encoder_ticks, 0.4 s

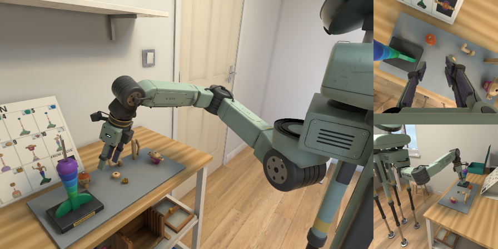R joints 36 101 -74 110 -93 90 59, 726 183 122, 35 10 -93, 29 -96 0, 44. Torso joints 601. Base. Camera 214 548 498, 48 -79 -39, -84 -54 5
2456,3193,1201,3304,992,3069,2715,44,601,0,0,2048

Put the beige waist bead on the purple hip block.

2527,3152,1163,3342,904,3036,2752,44,601,0,0,2048
